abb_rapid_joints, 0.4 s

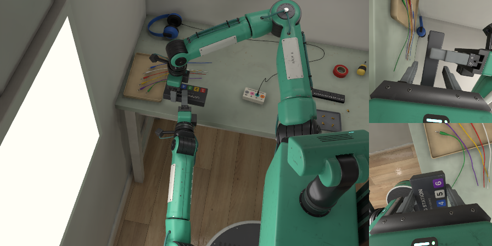R joints -30 112 22 109 105 -74 28, 499 -478 121, 0 1 -100, -3 -100 -1, 70. L joints 50 -16 -77 76 -154 12 -70, 461 -450 118, 18 -98 0, 1 1 100, 60. Torso joints 540. Camera 346 428 1314, 7 -54 -84, -98 -19 4
T_ROB_R: MoveAbsJ [-30.4,112.1,21.9,108.7,105.3,-74.3,28.2], vmax, fine, tool0;
T_ROB_R: g_MoveTo 69.9;
T_ROB_L: MoveAbsJ [50.0,-16.4,-76.6,76.4,-154.0,11.8,-70.2], vmax, fine, tool0;
T_ROB_L: g_MoveTo 60.4;
Set_torso [539.7];

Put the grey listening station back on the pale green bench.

T_ROB_R: MoveAbsJ [-25.2,105.9,17.3,101.7,102.4,-78.5,31.2], vmax, fine, tool0;
T_ROB_R: g_MoveTo 59.8;
T_ROB_L: MoveAbsJ [43.2,-6.7,-72.0,92.0,-148.5,18.4,-80.3], vmax, fine, tool0;
